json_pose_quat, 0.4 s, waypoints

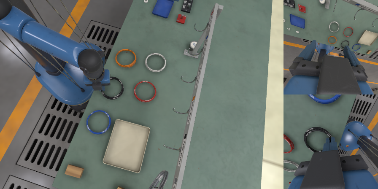R 433 -299 27, 0 0 -100, -96 -26 0, 5. L 653 -76 396, 0 0 -100, 0 -100 0, 94. Camera 629 -555 747, -2 34 -94, 98 20 5
{"right": {"position": [0.433, -0.299, 0.027], "rotation": [0.000, -0.795, 0.607, 0.000], "gripper": 0.005}, "left": {"position": [0.653, -0.076, 0.396], "rotation": [0.000, -1.000, 0.000, 0.000], "gripper": 0.094}}

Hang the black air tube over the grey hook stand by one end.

{"right": {"position": [0.459, -0.294, 0.153], "rotation": [0.016, -0.895, 0.443, -0.048], "gripper": 0.000}}
